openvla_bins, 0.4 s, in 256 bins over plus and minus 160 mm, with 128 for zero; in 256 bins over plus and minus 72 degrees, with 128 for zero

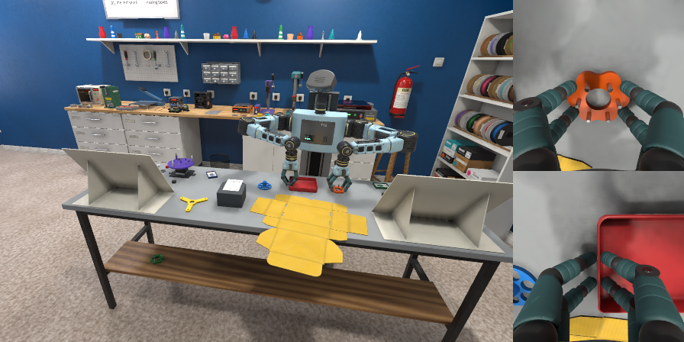R 180 61 1349, -2 91 42, 99 8 -12, 3, tips 19 -9 131, 19 10 131, -19 10 131, -19 -10 131. L 435 90 1312, -2 91 42, 100 0 4, 50, tips 19 33 130, 19 -33 131, -19 -34 131, -19 34 131. Base. Camera 637, 2 -91 -42

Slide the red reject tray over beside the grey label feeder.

128 128 128 128 128 128 0 128 132 127 128 122 126 128 122 126 128 134 126 128 101 116 128 128 128 81 128 128 128 128 128 128 128 128 128 128 128 128 128 128 128
